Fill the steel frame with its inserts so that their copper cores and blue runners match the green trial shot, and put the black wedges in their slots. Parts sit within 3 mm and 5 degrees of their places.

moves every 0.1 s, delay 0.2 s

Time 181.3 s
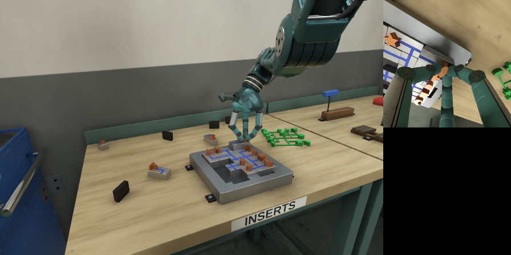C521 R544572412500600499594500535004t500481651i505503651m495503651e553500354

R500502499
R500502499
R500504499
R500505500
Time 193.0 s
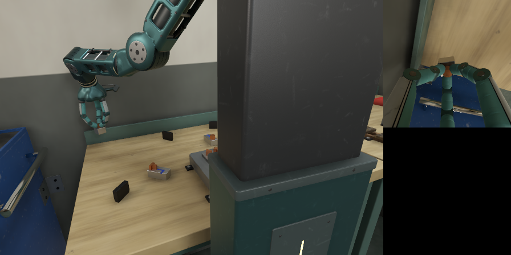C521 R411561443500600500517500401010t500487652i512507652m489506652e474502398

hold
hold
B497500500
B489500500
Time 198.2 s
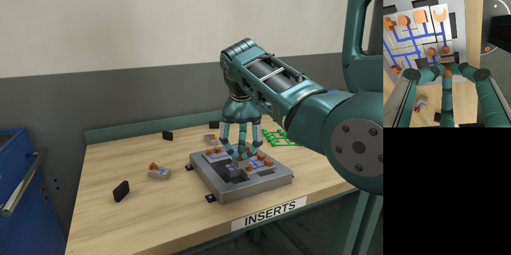C521 R530566372500600500468500405010t500487652i512507652m489506652e548522295

R499504500
R500506500
R500508500
R500507500
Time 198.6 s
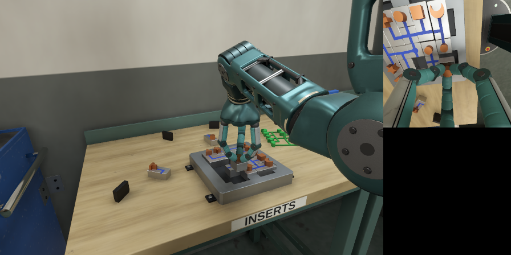C521 R530568372500600500468500405010t500487652i512507652m489506652e548522295

R500506500
R500506500
R501505502
R501504503500501500500
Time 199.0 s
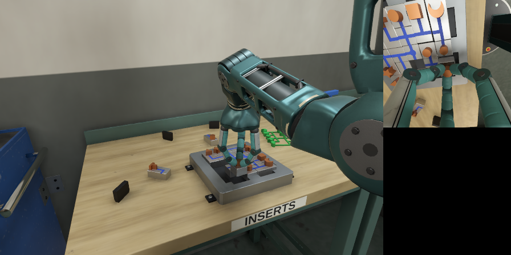C521 R530571372500600500468500405010t500487652i512507652m489506652e549522295

R500503503
R500502501
R500502500
R500503500
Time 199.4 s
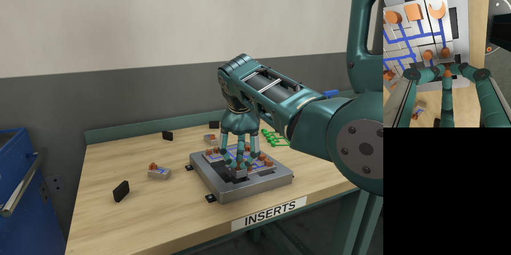C521 R530572373500600500467500406010t500487652i512507652m489506652e548522295

R501505500
R501506500
R501506500
R501505500
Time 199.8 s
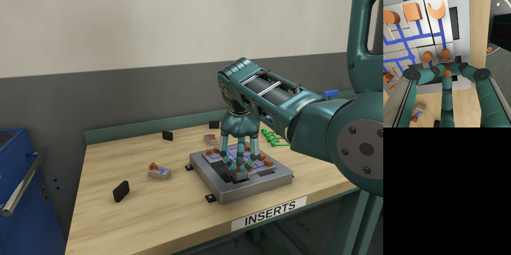C521 R530575373500600500467500406010t500487652i512507652m489506652e548522295

hold
hold
hold
R500500500t500511494i486492492m514493492
Rt500501500i499500500m501500500
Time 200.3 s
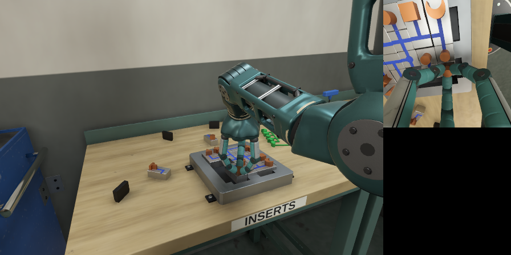C521 R530576373500600501467500406011t500486653i512507652m488507652e548522295

Rt500499500i501500500m499500500
Rt500499500i501501500m499501500
Rt500498499i501501499m499501499
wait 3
R500495500
R500486500
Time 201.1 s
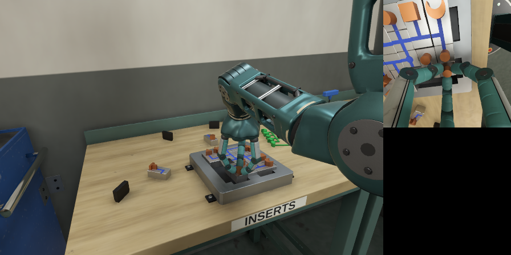C521 R530576373500600500467500406016t500484652i514508652m486508652e548522295

R496483502
R489488504500502500500m499500500
R475494510500506500500t500499501i501500501m499501501
R458498517500510500500
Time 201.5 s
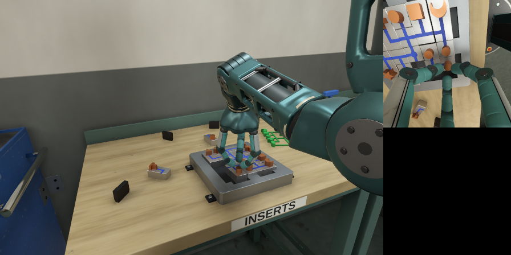C521 R528571374500600501466501406016t500484652i514508652m486508652e548523297

R445500521500513500500t500499500
R438500521500515500500
R435500519499516500500
R435500516499517500500
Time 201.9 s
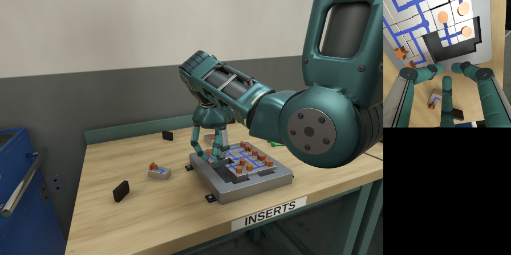C521 R506570383500600501449501414018t500483652i515509653m485509653e537523315

R437499513500518501500
R439499511500518501500
R450500508500515500500
R467501505500510500500
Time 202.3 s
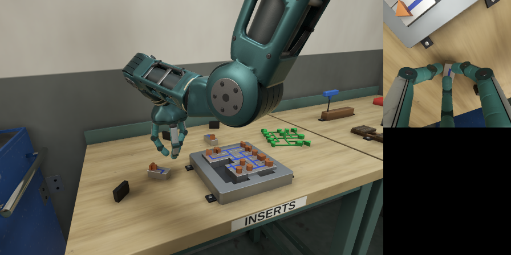C521 R479570390500600500428500430018t500482652i515509653m485509653e515514333

R483502502500506501500
R494501500
hold
R501500500500500500500
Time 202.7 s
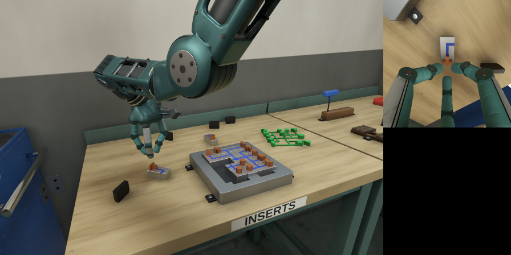C521 R469571392500600500421501438018t500482652i515509653m485509653e506508338

hold
hold
R500508500
R501515500
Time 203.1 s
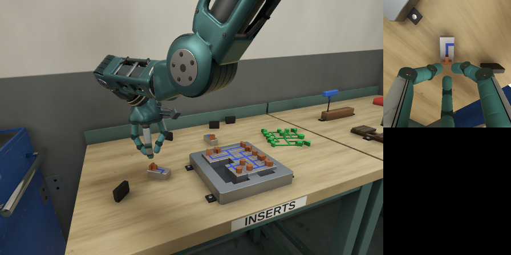C521 R469571392500600500421501438018t500482652i515509653m485509653e506507338

R502517501
R502517501
R501515500
R500511500
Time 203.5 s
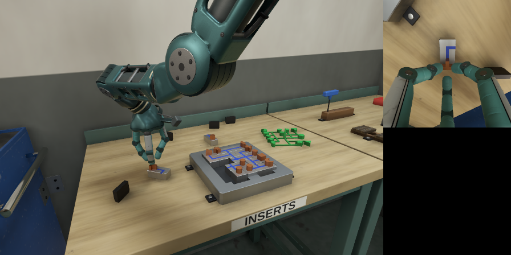C521 R470578392500600500421501438018t500482652i515509653m485509653e505507339

R499507500
R500505500
R500503500
hold
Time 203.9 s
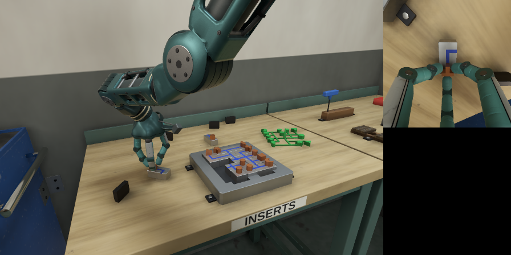C521 R470581392500600500421501438018t500482652i515509653m485509653e504506340

hold
Rt500502500i497498500m503498500
Rt500505500i495497500m505497500
hold
Rt500505500i495497499m505497499
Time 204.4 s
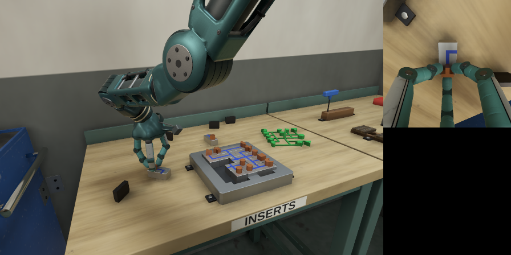C521 R470582392500600500421501438016t500483652i514508653m486508653e504506340

Rt500507496i490494494m511493493
Rt500522486i472484477m530483476
R500500500t500534473i460477457m543475454
Rt500533473i460477455m544475450
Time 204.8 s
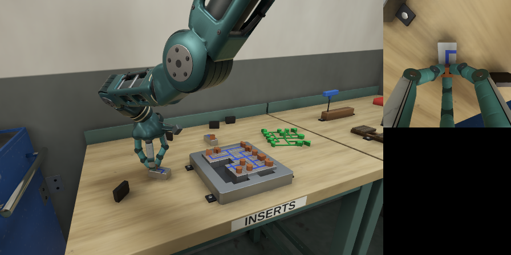C521 R470582392500600500421501438009t500488652i510506652m488507653e504506340

Rt500527480i465480466m540477459
Rt500523485i468482472m537479466
Ri468482472
Ri468482472
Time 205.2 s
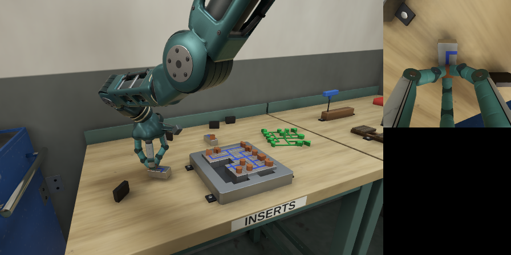C521 R470582392500600500421500438005t500490650i509505651m489506652e504506340

Ri468483472
Ri468483472
hold
Ri468483472
R500498499i468483472
Ri468483472
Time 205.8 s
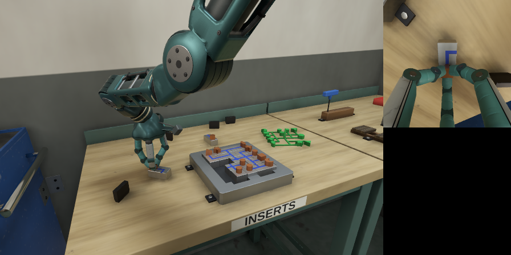C521 R470582392500600500421500438005t500490650i509505651m489506652e504506340

R500498500i468483472
Ri468483472
Ri468483472
R500494500i468484472
R500485500i467484472
R499471502500504500500i467484472
R498455507499511500500t499525482i466483469m538479463
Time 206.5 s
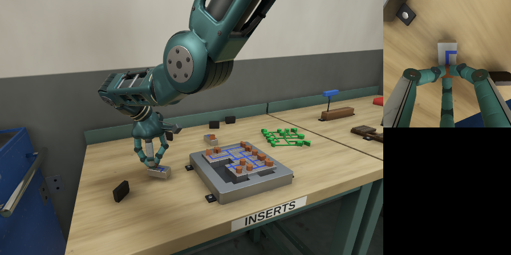C521 R469579392500600501421500438005t500490650i509505651m489506652e505507339

R496453515499522500500t499528479i462481464m541477457
R494465523500534500500t499531475i460479457m543475450
R494479528501541501500t499533473i458478454m544475447
R496490528503542504500t499532474i458478455
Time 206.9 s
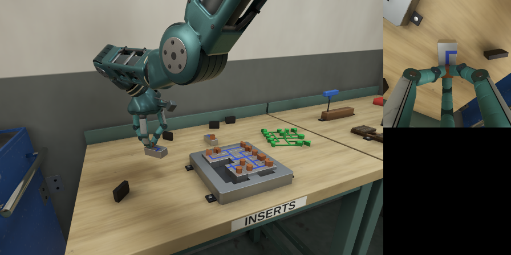C521 R468562398499600500406500467005t500490650i509505651m489506652e500499347

R498494527505541508500t499532474i458479455m544475449
R499493526508540512500i458479455m544475449
R501493524508540513500i458479455
R503494523506540514500i458479455
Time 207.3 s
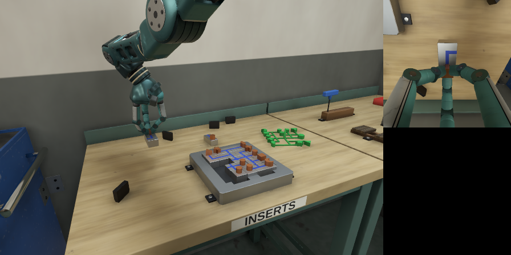C521 R466559410491599511405488527005t500490650i509505651m490506652e497486360

R506495521503540513500t499532475i458479455
R511497517499541511500t499532475i458479455
R514498512495541510500t499532475i458479455
R517499508492541508500t499532474i458479454m544475448
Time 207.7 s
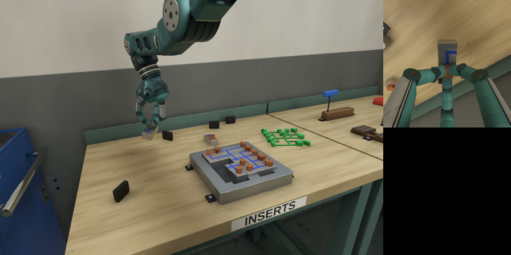C521 R469557419484596525441471576005t500490650i509505651m490506652e505487364

R521501502489540505500t499532475i458479455m544475448
R525502496486540501500t499532475i458479455m544475448
R526503493484540498500t499532475i458479455m544475448
R526504492484539496500t499532475i458479455m544475448
